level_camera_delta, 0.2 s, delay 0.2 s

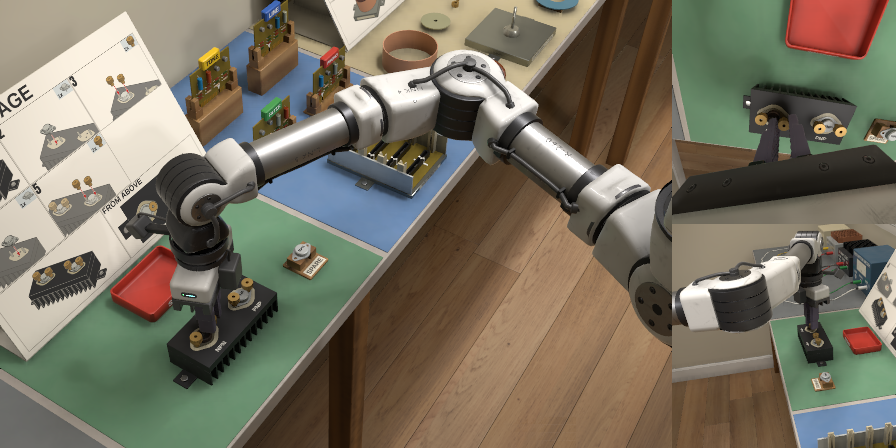R -155 917 745, 0 100 0, 17 0 98, 15. Base. Camera 984, 1 71 71, 100 -1 0

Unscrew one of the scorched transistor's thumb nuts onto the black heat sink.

R500498500500464500485
